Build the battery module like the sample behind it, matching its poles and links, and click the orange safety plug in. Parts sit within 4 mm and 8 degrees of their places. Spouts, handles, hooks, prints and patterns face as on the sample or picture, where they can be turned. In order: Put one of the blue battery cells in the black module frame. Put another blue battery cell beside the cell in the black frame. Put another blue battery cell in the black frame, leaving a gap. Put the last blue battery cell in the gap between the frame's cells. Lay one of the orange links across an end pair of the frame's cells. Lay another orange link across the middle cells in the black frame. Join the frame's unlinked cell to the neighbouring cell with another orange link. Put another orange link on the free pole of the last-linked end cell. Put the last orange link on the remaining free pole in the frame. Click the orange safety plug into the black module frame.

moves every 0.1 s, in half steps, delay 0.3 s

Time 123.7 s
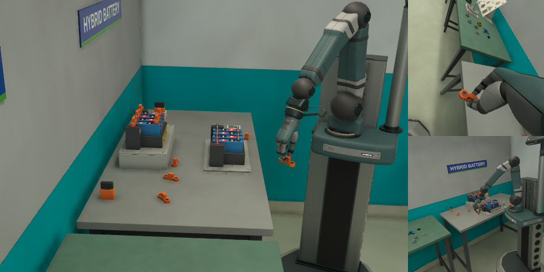C520 R572661639511598514431518430001t516536624i517559625m507545563e633548701

hold
R485500514499506502500
R465500530499512502500
R445500553498522503500
R429500572498528503500
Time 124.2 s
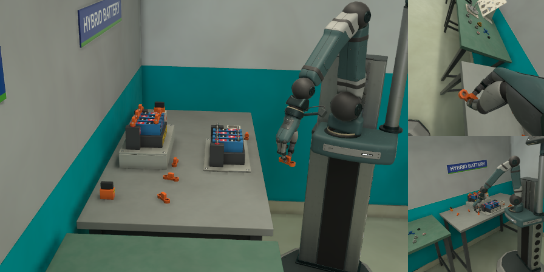C520 R572661639511598514431518430001t516536624i517559625m507545563e633548701

R426500584499530506500
R427500594499530506500
R433500600500530507500
R438500603500530507500
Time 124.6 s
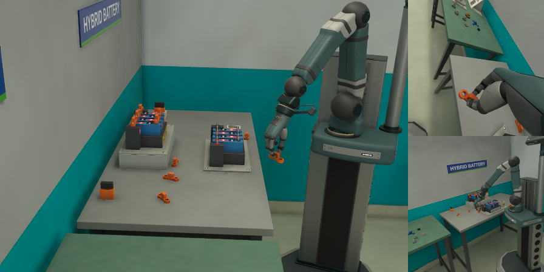C520 R561661648511599511421515440001t516536624i517559625m507545563e633548701

R445500607501530505500
R452500611501530505500
R459500615501530505500
R465500617501530505500
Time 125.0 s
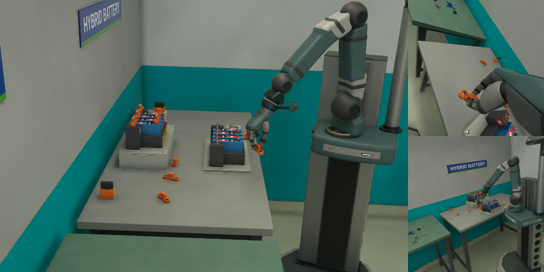C520 R548661667509599508409511460001t516536624i517559625m507545563e631549702

R472500616503530507500
R479500616503530507500
R487502607503526507500
R494502592504522505500
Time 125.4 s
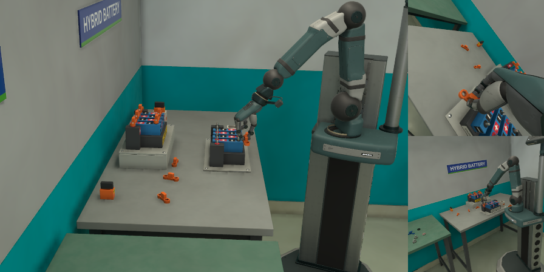C520 R539661690507600507402508481001t516536624i517559625m507545563e630549703

R498502566503516502500
R499502544502510501500
R500506523
R501508510
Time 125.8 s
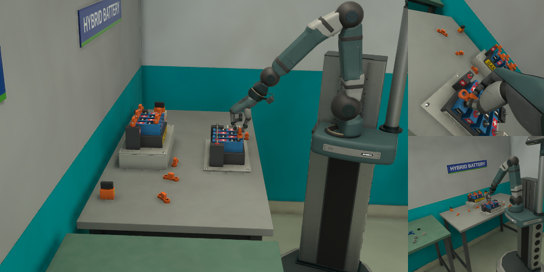C520 R536661710504600507400504500001t516536624i517559625m507545563e628549704

R500506504502500501500
R501502503
hold
hold
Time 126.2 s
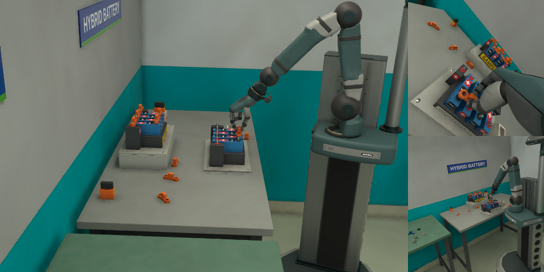C520 R536662716504600507400504504001t516536624i517559625m507545563e627549705

R502502501502498504500
R501506503505496508500
R501508503504496505500
R502510501
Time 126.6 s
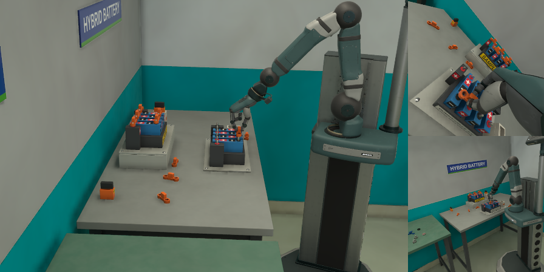C520 R536663716504600507400504504001t516536624i517559625m507545563e627549705

R500510500
R500510500
R500508500
R499506502
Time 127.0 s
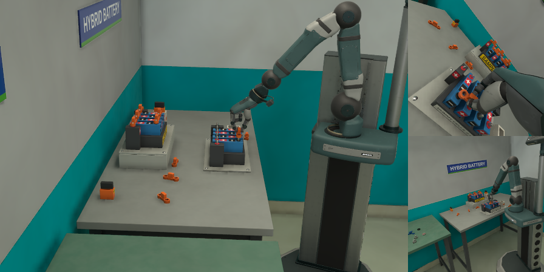C520 R536664717500600510400500502001t516536624i517559625m507545563e626549705

R499506502
R500508500
hold
hold
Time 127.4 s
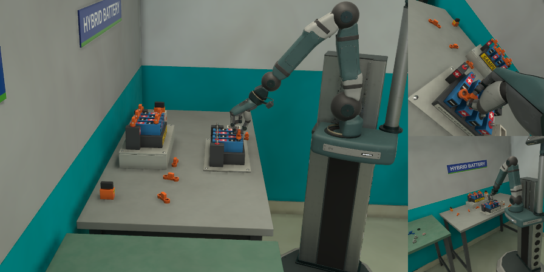C520 R536666717501600510400500502001t516536624i517559625m507545563e625549705

hold
R500508500t501514495i502484493m500500501
R500516500t502525490i504474487
R500518500t503529487i505471485
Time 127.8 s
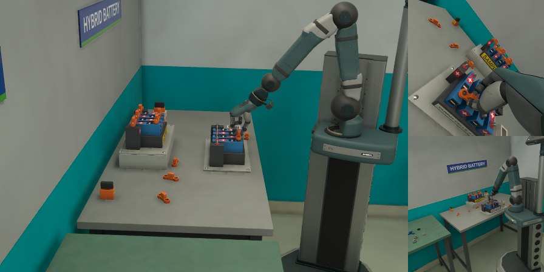C520 R536667717501600510400500502001t516536624i517559625m507545563e624549706

R502518501
Rm500500499
R503516499t503529486i505472486
hold
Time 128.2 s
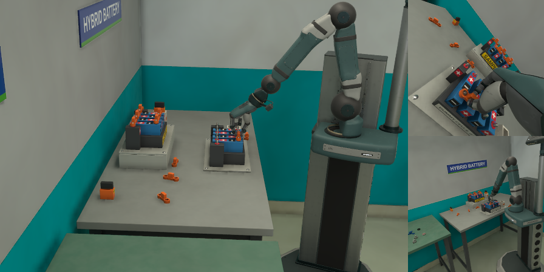C520 R536668717500600510400500502000t516537624i517558625m507545564e622550706

hold
hold
R502508501
R502504501t503522491i504478491
R502504501t501508498i502492498
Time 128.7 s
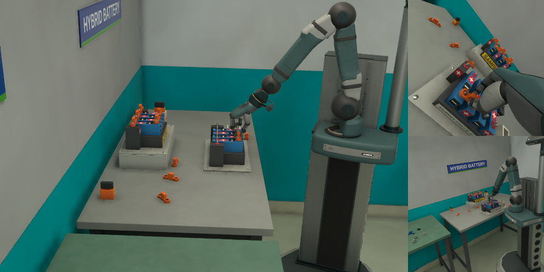C520 R536669717500599510400499502000t515538623i516558625m507545563e622550706

Rt500499500i500501500
R500504500t500497500i499502500
Rt500496499i499503499
Rt500497500
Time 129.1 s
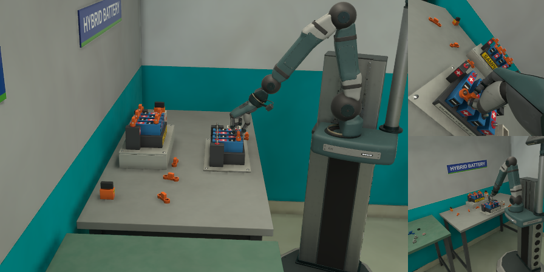C520 R536668717500599510400500502000t516538624i516560625m507545563e623550706

hold
Ri500501500
hold
hold
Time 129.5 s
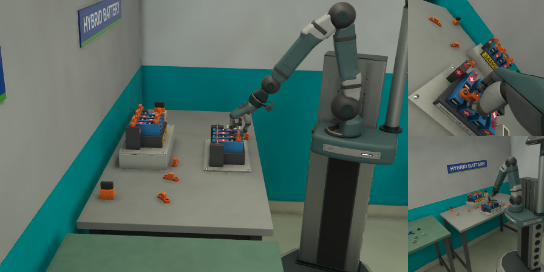C520 R536669717501600510400500502006t515533623i515563625m507545563e622550706

R500498500
R500490500
R500478500t500496500i500502500m500500502
R495458497t500495501i500502501m500497504
R485444491501496503500i500502501m500500505
R455454473501490505500i500502501m500500504
R425472455502484508500t500498500m499501507
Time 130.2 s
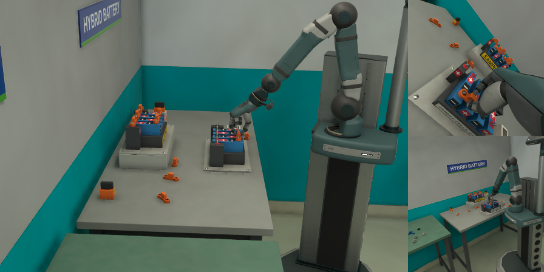C520 R536667717501600510400500502007t515532624i516563625m507545563e624549706

R410494441502480508500t500499500
R410508432503480511500m500500505
R414516425502480513500m500500502
R416520422501480510500
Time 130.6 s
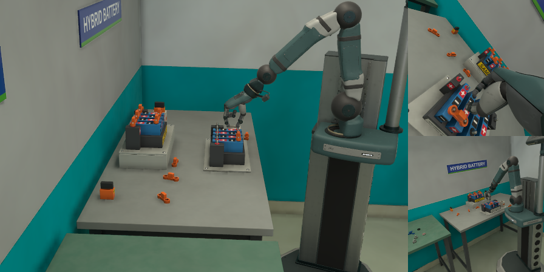C520 R527657712496599511400497495012t515528625i516566626m507544569e625549705

R421524418501482510500m500500501
R425528415500482512500
R431532412500482512500
R434534409500482512500
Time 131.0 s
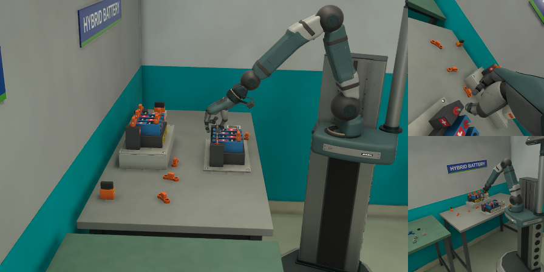C520 R508660698488599512402491481013t515527624i516566626m506544574e609553703

R437532406500482512500
R441532404500482512500
R447532403498484511500
R449530399498484511500
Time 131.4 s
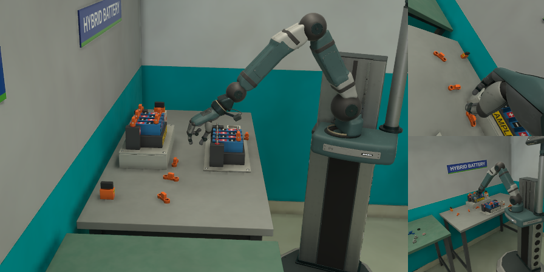C520 R492666680480597510407484468013t515527624i516566626m506544574e593560697

R452530397498484511500
R457530397498484511500
R462530396498484511500
R466530398498484511500
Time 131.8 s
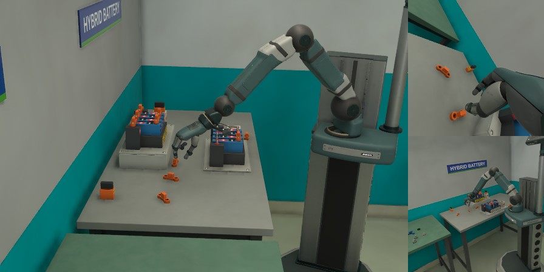C520 R479672660472596507413478457013t515527624i516566626m506544574e582570689

R473524416499488509500
R482518440499492506500
R494512468498496503500
R500512488
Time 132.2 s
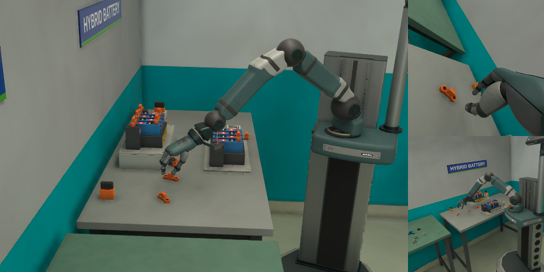C520 R471678641466594504419472448013t515527624i516566626m506544574e573581680

R502508497
R501504498
hold
hold
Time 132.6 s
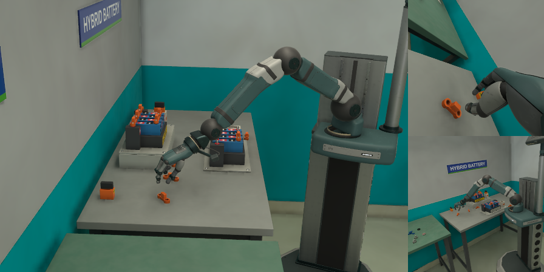C520 R467682631462593501423469444013t515527624i516566626m506544574e571586676

R500516500
R500532500
R500540500
R502540501
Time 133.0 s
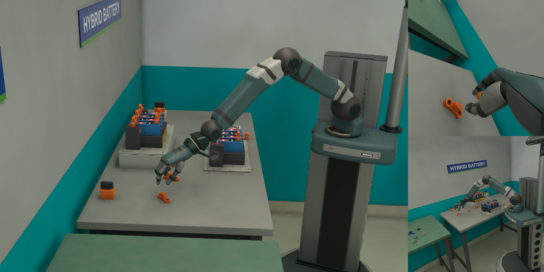C520 R467682630462593501423469444013t515527624i516566626m506544574e571586676

R502532501
R500526500t500505500i500494500
R500518500
R500510500t500505500i500493500
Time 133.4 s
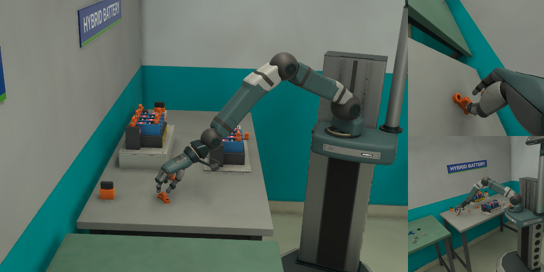C520 R468691631462593501423469444013t515527624i516566626m506544574e568590675

R500504500t500505500i500493500
Rt500505500i501493500
Rt500501500i500497499
Rt500504498i501494497m500500499
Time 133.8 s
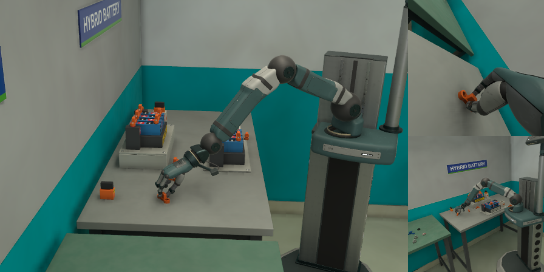C520 R467694631462593501423469444005t515532625i516560626m506544574e567593674

Rt501509497i502490496m500500497
hold
Rt501510497m500500497
Rm500500497
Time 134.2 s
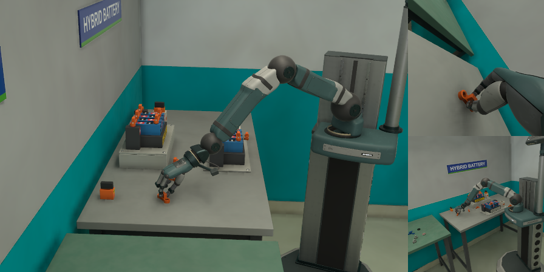C520 R468694631462593501423469444003t515533624i516557625m506544574e567593674

R499502497m500500497
Rm500500497
hold
R500502500t502508498m500500497
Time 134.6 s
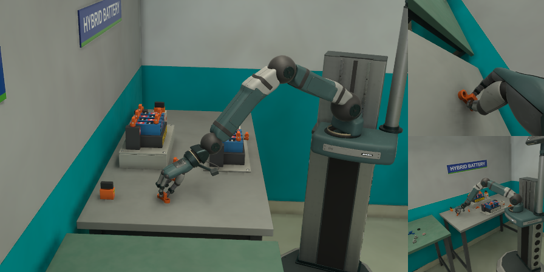C520 R467694631462593501423469444001t515534624i517557625m506544570e567593674

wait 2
R500496500m500500497
R501488503
R500480512500502500500
R502474524500504500500
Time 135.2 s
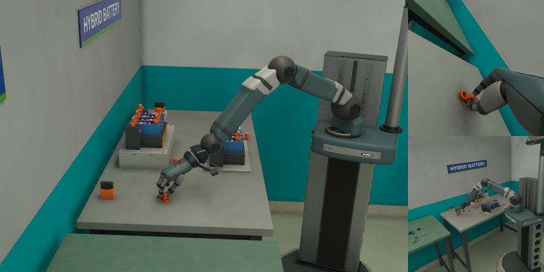C520 R467694630462593501423469444002t515534624i517557626m507544566e567593674

R504474544499508497500
R509478563499510497500
R512476584499512497500
R517474596499514497500
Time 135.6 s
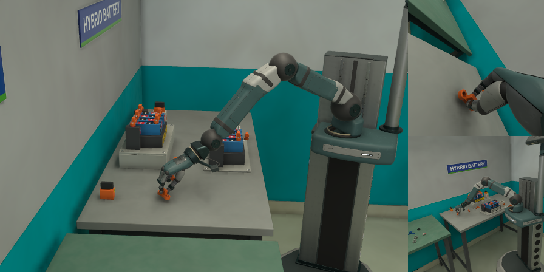C520 R468690633462593501422469445002t516534624i517557625m507544563e568590676

R520472603500516496500
R523474605500518496500
R526472604500518496500
R530472605500518496500
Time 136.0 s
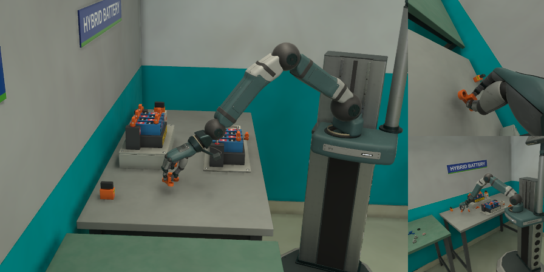C520 R470685649464593504417470453002t516534624i517556625m507544563e571582683

R534472602500518496500
R538472600499518495500
R542470597499518495500
R544470597500518496500
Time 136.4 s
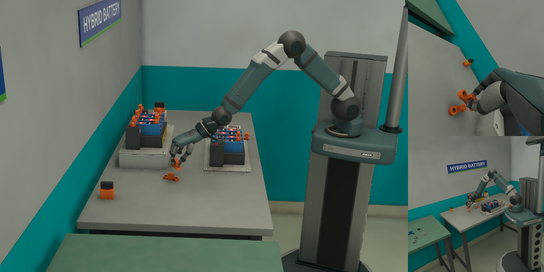C520 R477679671468594508411472464002t516534624i517556625m507544563e577573692

R549470597499518497500
R554470593498520496500
R558468591499520495500
R560468590499520495500
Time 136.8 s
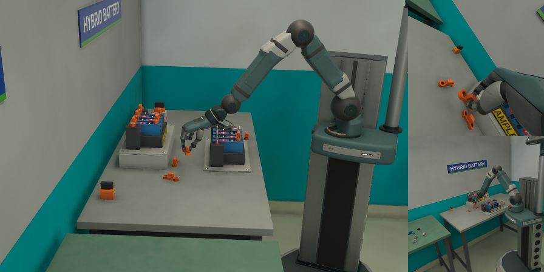C520 R485674689471595510407475475002t516534624i517556625m507544563e586564700

R562468587499520495500
R565470581499520495500
R560470571499518497500
R552476557499514497500
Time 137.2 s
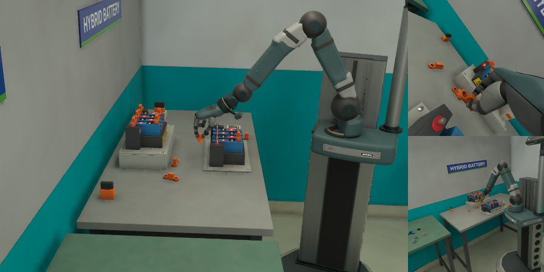C520 R499667710476596513403477491002t516534624i517556625m507544563e598557706

R538484542499510497500
R523490528499508497500
R511500513
R503506507
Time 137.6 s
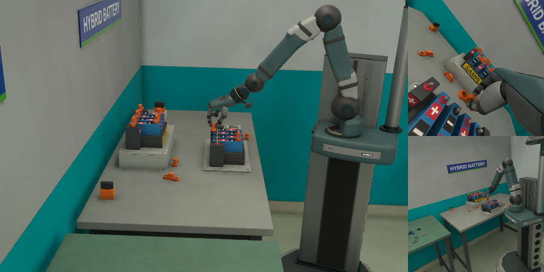C520 R512661724480597514402479504002t516534624i517556625m507544563e611552708

R501506503
Rt501510497i500493498m500501499
hold
hold
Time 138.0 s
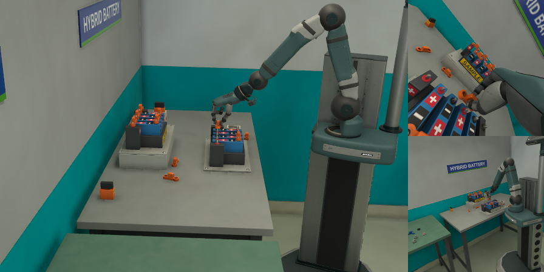C520 R515660728481597515402480507002t516534624i517556625m507544563e614552709

R498508503499500497500
R498514503499502495500
R498514503
R501510503
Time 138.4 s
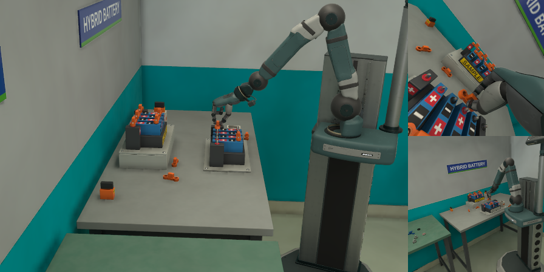C520 R515661728481597515402480507002t516534624i516557626m507545563e613552709

R502508501
R500510500
R500510500
R500510500
